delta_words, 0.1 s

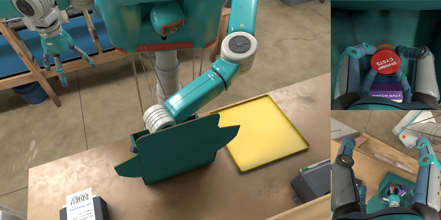R -332 474 535, 0 100 0, 100 0 2, 126, tips 0 -73 123, 72 0 123, 0 72 123, -72 0 123. L -50 715 333, 0 100 0, -89 0 45, 49, tips 0 32 122, 32 0 122, 0 -31 123, -31 0 122. Base. Camera 753, -5 80 59, 100 7 0

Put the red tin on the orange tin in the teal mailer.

R right 0 L right 1 down 1 tipaway 0 open 3t500503500i503500500m500498500r498500500 B500500500
